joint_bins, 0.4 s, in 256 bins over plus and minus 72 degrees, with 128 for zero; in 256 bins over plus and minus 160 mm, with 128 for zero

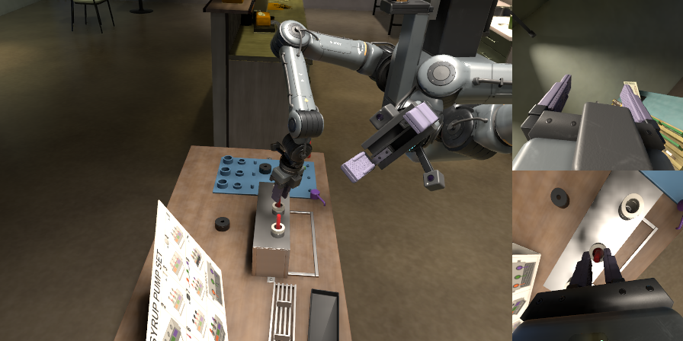R joints 108 1 -123 107 -68 3 70, 407 -51 967, 14 -22 -97, -84 -54 0, 24. L joints 20 129 -5 130 -65 -63 115, 434 585 1490, 64 74 22, 55 -25 -80, 94. Torso joints 477. Base. Camera 671 1030 1748, -14 -84 -53, -99 15 3

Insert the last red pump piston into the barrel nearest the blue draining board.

136 135 132 138 125 132 129 79 128 128 128 128 128 128 128 255 128 128 128 128
